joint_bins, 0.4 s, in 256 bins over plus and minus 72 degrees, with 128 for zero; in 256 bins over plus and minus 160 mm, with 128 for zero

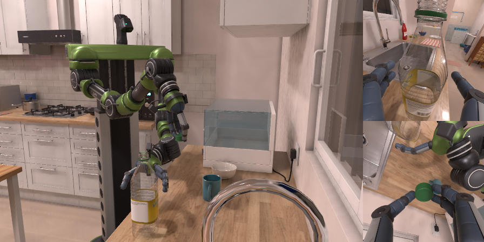R joints -8 70 55 -1 -83 -161, 824 -85 303, 3 21 -98, -99 11 -1, 29, tips 0 -23 145, 12 24 147, -12 21 146. L joints -25 54 37 75 -48 20, 841 -229 163, 83 -50 -25, -51 -86 0, 113, tips 0 66 145, 12 -64 147, -12 -64 147. Torso joints 616. Camera 1657 -572 558, -84 49 -21, 51 86 0

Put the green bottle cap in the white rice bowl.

115 119 136 120 125 136 27 128 128 128 128 128 128 128 128 128 128 102 178 109 120 158 233 128 128 128 128 128 128 128 128 128 128
